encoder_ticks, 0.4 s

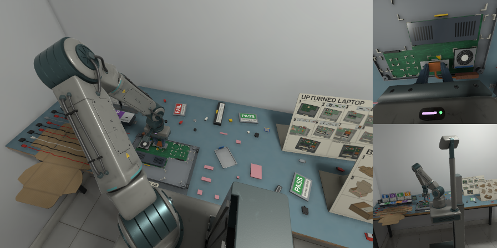R joints 36 43 -39 126 56 31 -28, 205 -369 59, 0 0 -100, 100 -1 0, 29. Torso joints 561. Base. Head -74 49. Camera -55 75 770, 18 -64 -75, -96 -27 0
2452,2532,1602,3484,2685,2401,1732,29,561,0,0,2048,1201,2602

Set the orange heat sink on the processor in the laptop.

2478,2546,1637,3486,2718,2370,1696,19,561,0,0,2048,1202,2602
